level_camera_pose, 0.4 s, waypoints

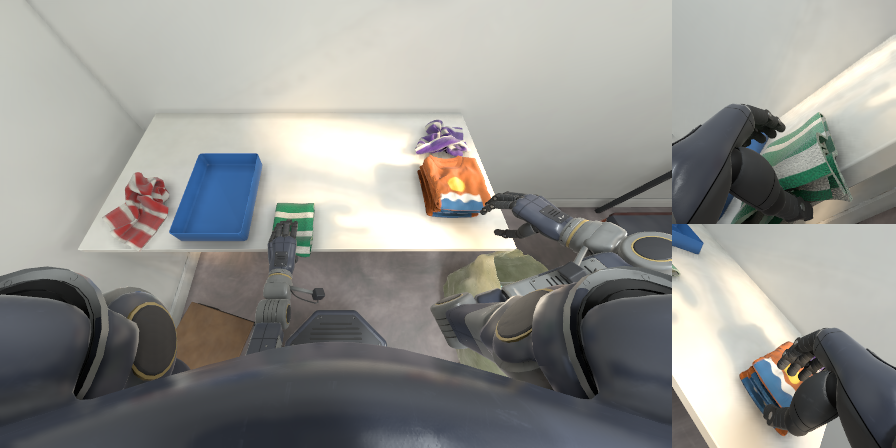R 391 488 268, -19 93 32, -46 -37 80, 44, tips 15 17 124, 21 76 126, 4 77 126, -13 77 122, -27 79 109. L -130 636 281, 0 75 66, 0 66 -75, 89, tips 15 5 124, 21 -99 125, 4 -99 126, -13 -100 121, -28 -98 106. Base. Head 0 62. Camera 666, 0 88 47, 100 0 0
R598622317481593532454463580044t500500500i500500500m500500500r500500500l500500500 L468659320500575566500566425089t500500500i500500500m500500500r500500500l500500500 B500500500 E500500

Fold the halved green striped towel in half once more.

R598622317482593533455463581045i500499500m500500499l500499500 L468662315500569573500573431090l500498499
